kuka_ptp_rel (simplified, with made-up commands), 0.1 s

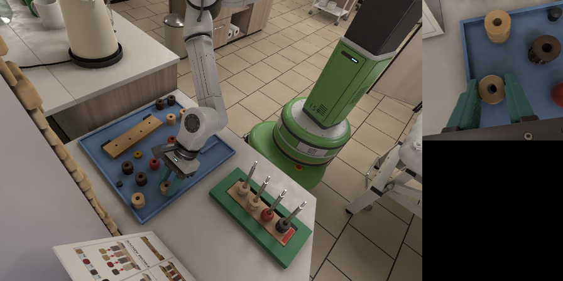R joints 23 77 -130 93 32 -46 -88, 904 182 754, 48 14 -87, 28 -96 0, 34. Torso joints 431. Base. Camera 1004 497 1366, -38 -52 -77, -88 47 11

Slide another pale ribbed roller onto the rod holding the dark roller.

PTP_REL {A1 0.17, A2 0.67, A3 0.20, A4 0.82, A5 0.45, A6 -0.34, A7 -0.05}
GRIP(23.3)
